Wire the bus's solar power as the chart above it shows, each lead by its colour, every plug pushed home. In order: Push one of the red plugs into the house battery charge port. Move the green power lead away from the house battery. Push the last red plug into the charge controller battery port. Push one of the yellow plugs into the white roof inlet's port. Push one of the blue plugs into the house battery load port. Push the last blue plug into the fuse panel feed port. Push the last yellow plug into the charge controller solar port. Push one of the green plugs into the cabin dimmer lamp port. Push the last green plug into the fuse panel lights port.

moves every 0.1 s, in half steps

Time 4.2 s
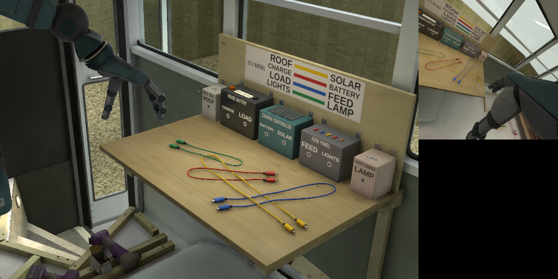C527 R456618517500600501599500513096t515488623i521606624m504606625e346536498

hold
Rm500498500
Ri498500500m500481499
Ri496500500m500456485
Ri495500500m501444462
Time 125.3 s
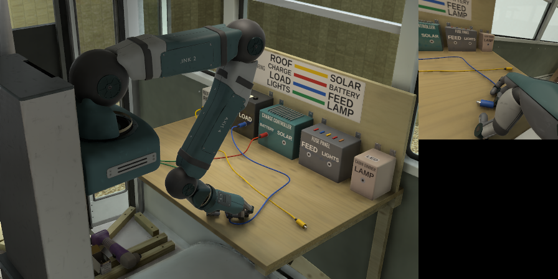C527 R513704546504585553600500492030t515515607i516578607m506544574e517583538

R502484500t500500499
R500476498t501500500
R498472498
R500472500
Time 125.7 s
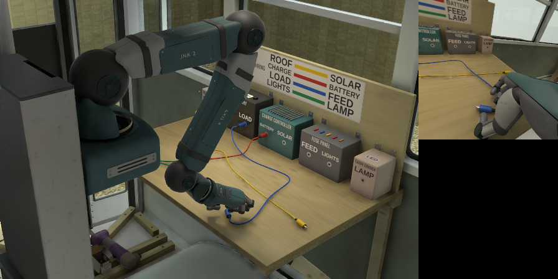C527 R513700546504585553600500492030t516516607i516578607m506544574e517578538

R500480500
R500490500
hold
hold
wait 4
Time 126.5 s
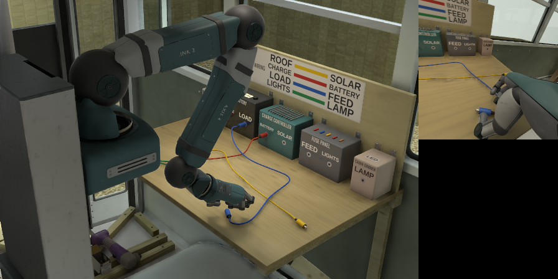C527 R513697546504585553600500492030t516516607i516578607m506544574e517575538

R498514502498496500500t501505499i501495500
R498528502496494499500
R498532502496494501500
R498530500496496501500t500504500i500495500
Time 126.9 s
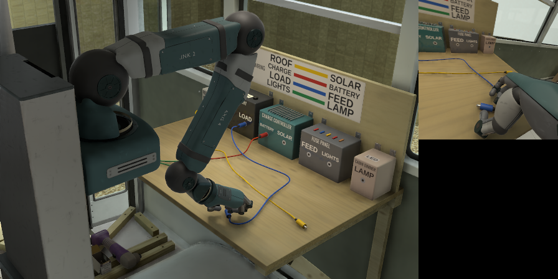C527 R513701546503586551600500494024t517519606i517574607m506544574e517579539

R498524500
R500516500i500495500
Rt500502500i500495500
R500504500
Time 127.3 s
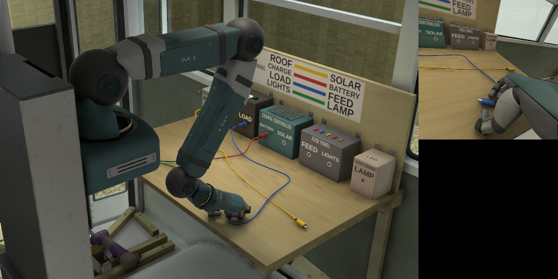C527 R512705546502587550600500496018t517523606i517568607m506544574e517582539

Rt500504500i501495500
Ri501495500
Rt500504500
Rt500504500i500495500
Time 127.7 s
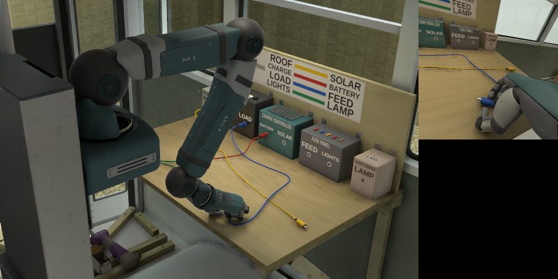C527 R512705546502587550600500496013t518526606i518563607m506544574e517582539

Rt500504500i500495500
Rt499504500
Rt500504500i501495500
Rt500504500
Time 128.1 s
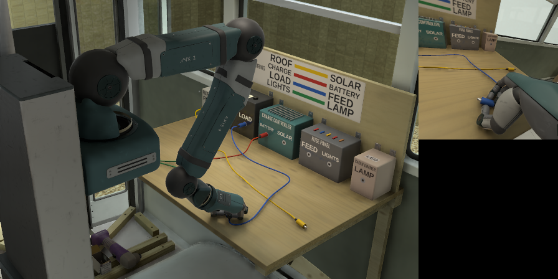C527 R512705546502587550600500496006t518530606i518558608m506544574e517583539

Rt500504500i500501500
Rt500502499i500498499
Rt500508496i501491495m500500498
Rt501514493i503485492m500500497
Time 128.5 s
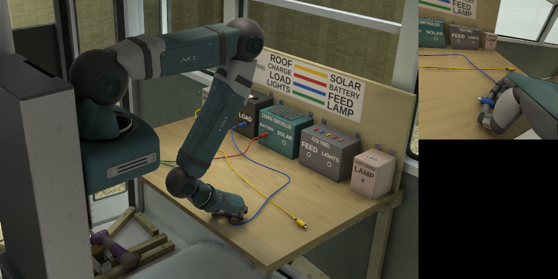C527 R512705546502587550600500496004t518532606i519558608m506544574e517583539

R500498500t501515492i503485491m500500497
R500492500t501516492i503484491m500500497
R502482502t501514493i503486492m500500497
R503476504t501509496i502489495m500500497
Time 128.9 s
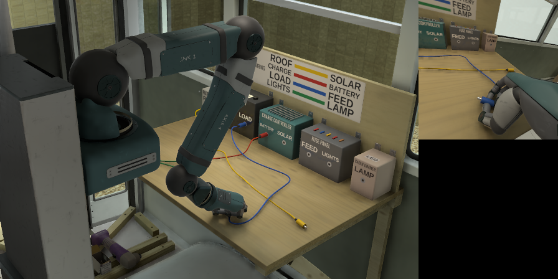C527 R512703546502587550600500496001t518534606i519556607m506544569e517581539

R505474505t500506497i501492496m500500497
R507476507m500500497
R505482505m500500497
R503490504t501506497m500500497
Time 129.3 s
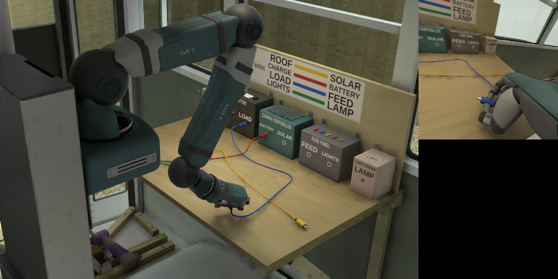C527 R514698547502587550600500496001t518534606i519557608m506544566e516574539

hold
Rm500501498
hold
hold
hold
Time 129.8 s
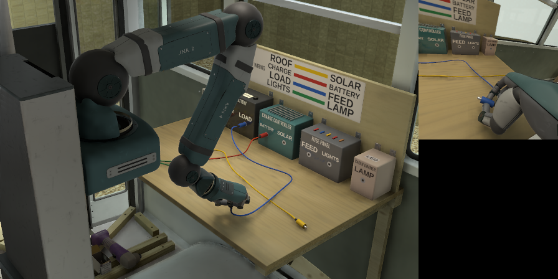C527 R514698548502586550600500496002t519534606i518557608m506545563e516574539

R517490517501502506500
R536482538505508515500
R551478556509516525500
R559478566510524533500t500507496i502491495
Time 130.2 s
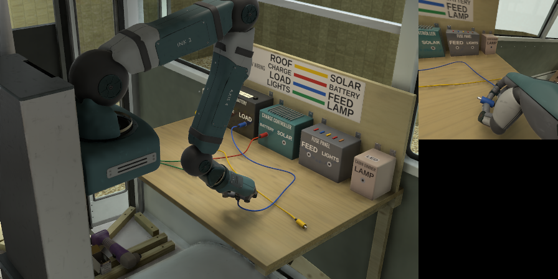C527 R519696553497585553599508492002t519534606i518557608m506545563e512564539

R561480568511530537500t500509496i502489494
R559484566509534537500t500511495i502487493
R559488564507536537500t500512493i503486491
R558492560505538538500t501514492i503485490
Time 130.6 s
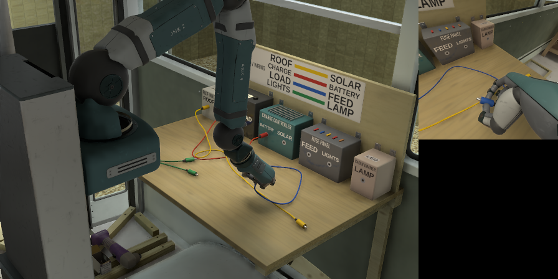C527 R533691571488578562587539468002t517534606i522556608m506545563e507553540

R556494559503538536500t502515491i500484489
R558496560500540535500
R563498564498540533500
R566502569496540531500t502515492
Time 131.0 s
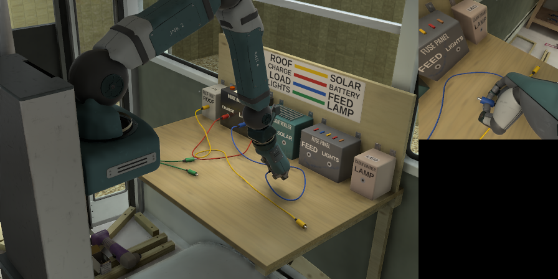C527 R546690585488574567560559446001t518534606i519556608m506545563e505554543

R568506571495538525500
R570508570495532519500
R562512560496518511500
R554514549
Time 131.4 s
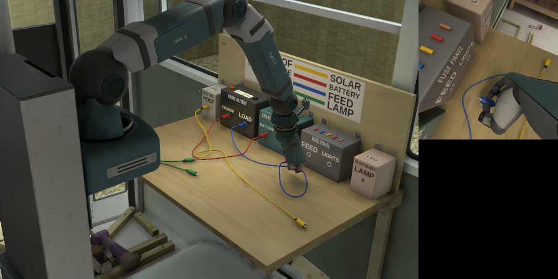C527 R561692600491574566537564433001t518534606i519556608m506545563e508567547

R541512537500500500500
R529510525
R517506513
hold
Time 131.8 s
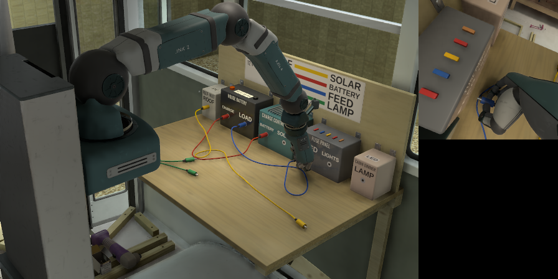C527 R567694606491575566537564433001t518534606i519556608m506545563e509576549

Rt502511494i502487492
Rt501507497i501491495m500501499
Rt501506497i501492495
hold
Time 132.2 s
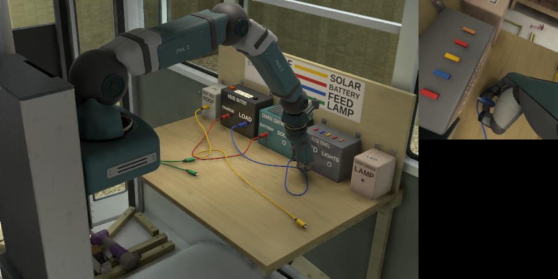C527 R567694606491574566537564433002t519534606i518557608m506546562e509576549

Rm500499500
hold
hold
R502500502
R507500505498498502500
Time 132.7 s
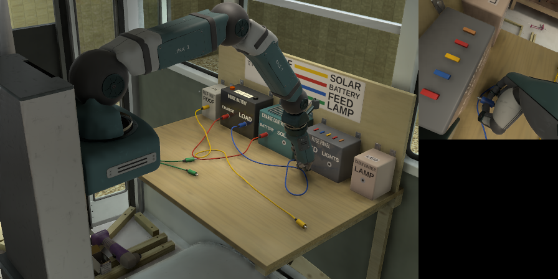C527 R568694606491574566537564433002t519534606i518557608m506545562e509576549

R510500508496496503500
R512500508496496503500
R512500508
R509500506
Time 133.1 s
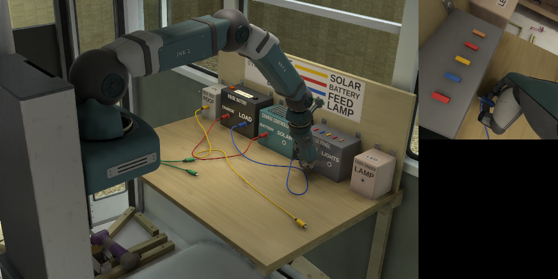C527 R570694607488576564538563432002t519534606i518557608m506545562e510580549

R507500505
R505498505
R505502503
R502504502
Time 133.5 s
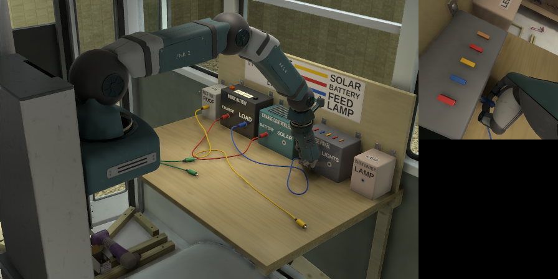C527 R571694608488576564537563432002t519534606i518557608m506545562e510582549

R502504502
R503504504t500508496i502490494
R505502503t501509495i503488493
R505500503t501511494i503487492
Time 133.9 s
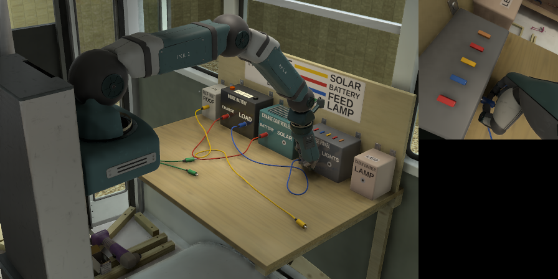C527 R571695609488576564538563432002t517534606i518557608m506545562e510583549

R507498505t502513493i503485491
Rt502514493i503484490
R505498505t503514492i504483489
R505498505
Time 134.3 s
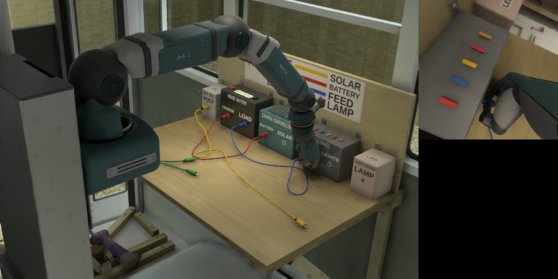C527 R572695609488576564537563432001t517534605i519556608m506545562e510583549

hold
hold
hold
R505496507t503516491i504482488
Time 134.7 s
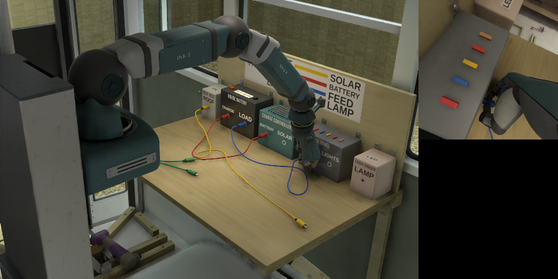C527 R572695609488576564537563432001t517535605i519556607m506545562e510583549

R508492511t503517491
R512492512498498500500
R513492514
R515492516
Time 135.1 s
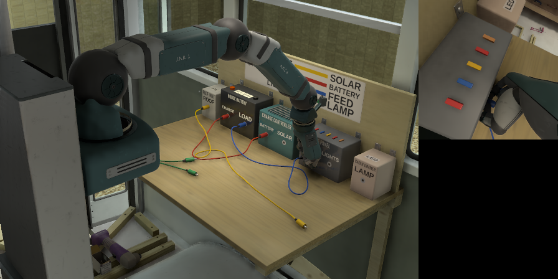C527 R573694610487576564537563432001t517535605i519557608m506545562e510585549

R515492516
R513488514
R513486514
R511490514502498498500
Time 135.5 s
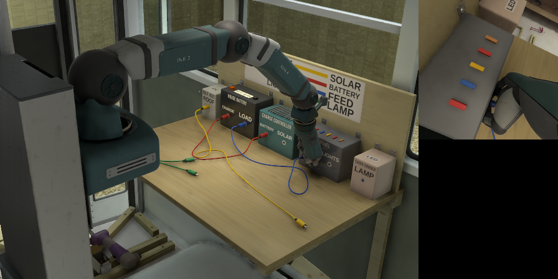C527 R573694610487576564537563432000t516536605i518558608m506545562e510586549

R509494517
R511496514
R512498512
R514496510
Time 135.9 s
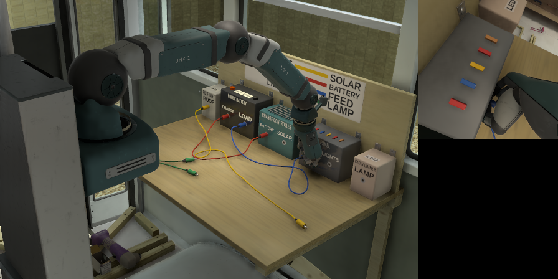C527 R573694610487576564537563432000t516536605i518557608m506545562e510587549

R514494508500500500500
R512494510
R510494512502498498500
R506494509
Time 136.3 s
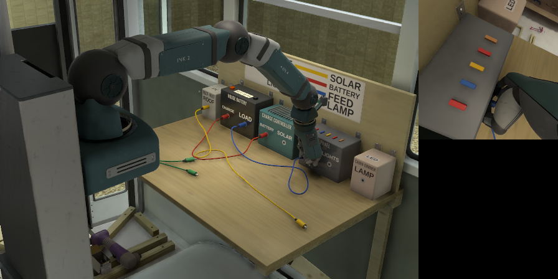C527 R573694610487576564536563432000t516536605i518557608m506545562e510586549

R501496504
R500498502
R498500498
hold
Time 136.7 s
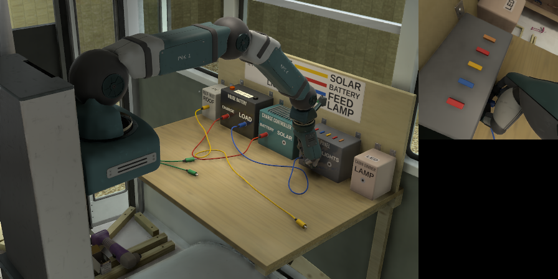C527 R573694610488576564538563432001t518535605i518557608m506545562e510584549

hold
Rt501513493i503484491
Rt500509495i502488494m500501499
Rt500506496i502491495
hold
Ri502490495m500500501
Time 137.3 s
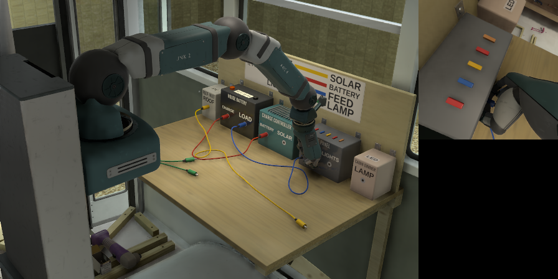C527 R573694610488576564538563432002t518535605i519557608m506546562e510584549

hold
Rt500506497i501492496
Rt500502499i501497499m500500499
Rt500499500i501501500
Rt500496501i500503500
Rt500495501i500505499
Rt498484500i498518499m500499505
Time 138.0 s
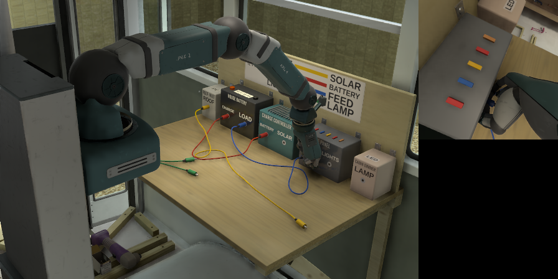C527 R573694610488576564538563432007t518531606i520561608m506546561e510584549

Rt497484501i497519499m500498508
Rt498488500i497514499m500500507
Ri498505500m500500506
Ri499500500m500500505
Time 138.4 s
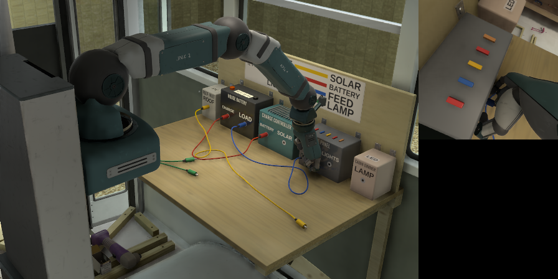C527 R573694610488576564538563433030t516516607i517579607m506544569e510584549

Rm500499505
hold
R499498496
R501484482500502500500
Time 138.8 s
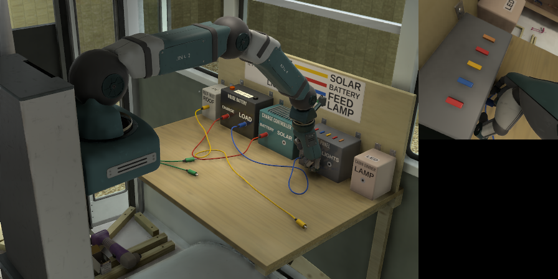C527 R572694610488576564538563432030t516516607i516578607m506543574e510584549

R499468462
R495460438501482492500
R490460423499458484500
R488468423496446480500
